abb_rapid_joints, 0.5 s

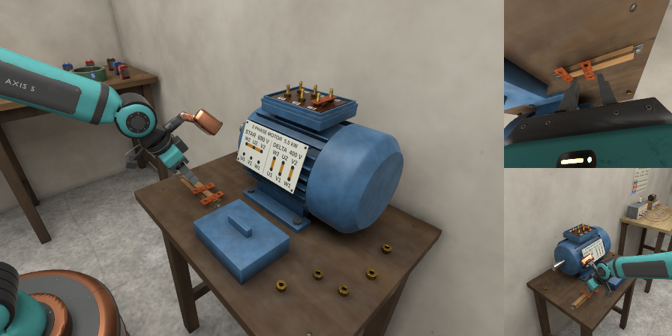R joints -2 -13 133 2 31 -4, 578 23 71, 47 4 -88, -7 100 0, 34. Base. Camera 415 -633 489, 41 75 -52, 88 -48 -1
MoveAbsJ [-2.0,-12.5,133.2,2.1,30.9,-3.6], vmax, fine, tool0;
g_MoveTo 33.9;
Set_base [0.0,0.0,0.0];

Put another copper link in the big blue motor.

MoveAbsJ [-1.9,-9.7,134.7,3.1,26.5,-5.1], vmax, fine, tool0;
Set_base [-0.2,0.2,0.0];
